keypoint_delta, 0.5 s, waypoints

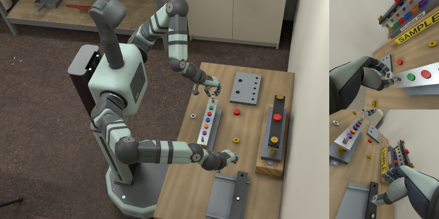R 77 1305 717, 0 100 0, 72 0 69, 58, tips 13 4 105, 17 74 105, 3 75 106, -10 75 102. L 60 1302 1090, 0 100 0, -97 0 -23, 18, tips 13 -23 105, 20 -55 105, 6 -52 105, -8 -34 53. Base. Camera 1461, -10 78 61, 99 13 0

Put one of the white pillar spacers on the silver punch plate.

R500500500497500497503500503t500500500i500500500m500500500r500500500 L502510503502499500493500498t500499499i500502499m500502499r500500501 B500500500
